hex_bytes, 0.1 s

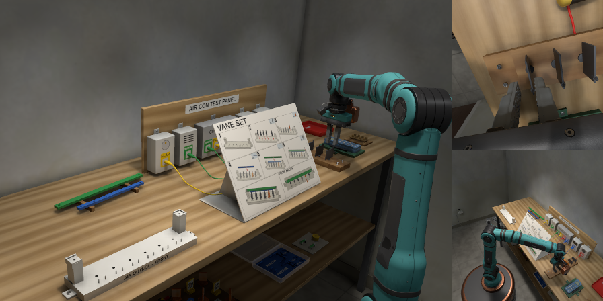R 450 550 1592, 0 100 0, -72 0 70, 20. Base. Camera 649, 2 36 93, 100 -6 0

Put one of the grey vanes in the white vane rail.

7EE808899800800800D11800800800
